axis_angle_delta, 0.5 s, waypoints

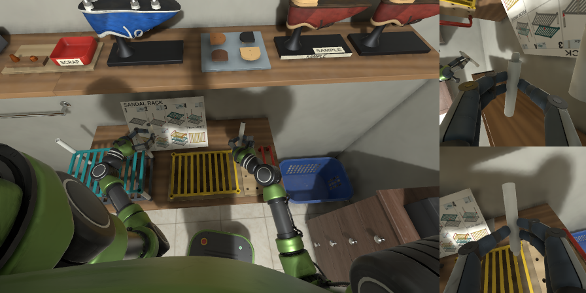R 537 -16 284, 87 15 -47, 9 -99 -14, 10, tips 0 -12 142, 12 14 146, -12 16 146. L 502 379 288, 71 -70 -8, 71 70 12, 13, tips 0 15 144, 12 -15 145, -12 -15 145. Base. Camera 97 11 984, 49 7 -87, 15 -99 0

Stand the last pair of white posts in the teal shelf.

right position: -0.1 0.2 0.5; rotation: 0.06 -0.92 0.38 2.2; gripper: 0.0; thumb: 0.0 3.4 -2.2; index: 0.0 -3.4 -1.9; middle: 0.0 -3.6 -2.2
left position: 0.0 0.1 0.0; rotation: -0.65 -0.08 0.76 0.4; gripper: 0.0; thumb: 0.0 -3.7 -2.3; index: 0.0 3.5 -2.1; middle: 0.0 3.5 -2.1
base: 0.0 0.0 0.0
